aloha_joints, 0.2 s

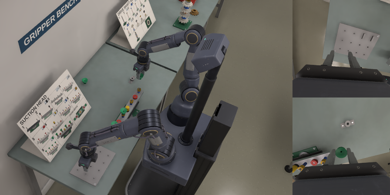R joints -25 14 -27 114 -18 53 21, 385 -240 141, 0 -1 -100, -20 -98 1, 36. L joints 6 10 -27 108 -16 54 -15, 347 428 134, 0 0 -100, 17 -98 0, 45. Torso joints 539. Base. Camera -67 1016 1571, 19 -60 -77, -90 -43 12
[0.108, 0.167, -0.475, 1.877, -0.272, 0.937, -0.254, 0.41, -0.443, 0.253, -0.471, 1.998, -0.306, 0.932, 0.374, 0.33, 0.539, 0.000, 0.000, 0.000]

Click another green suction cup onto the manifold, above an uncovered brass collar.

[0.109, 0.167, -0.475, 1.877, -0.272, 0.937, -0.255, 0.41, -0.556, 0.238, -0.421, 2.007, -0.304, 0.991, 0.525, 0.24, 0.539, 0.000, 0.000, 0.000]
